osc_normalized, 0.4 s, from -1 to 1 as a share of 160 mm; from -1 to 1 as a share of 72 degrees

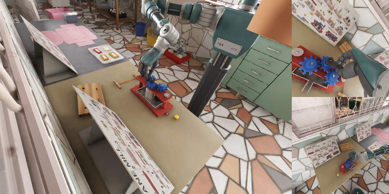R 493 -208 157, 1 -5 -100, 99 -17 2, 10, tips 15 35 124, 24 59 125, 5 60 125, -10 43 56, -22 42 51. Base. Camera 976 153 592, -57 -42 -71, -67 74 11

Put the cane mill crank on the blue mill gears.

[0.001, -0.004, -0.008, 0.000, 0.000, 0.000, 1.00, 0.000, 0.000, 0.000, -0.002, -0.007, -0.006, 0.004, -0.006, -0.004, 0.000, 0.000, 0.000, 0.000, 0.000, 0.000, 0.000, 0.000, 0.000]
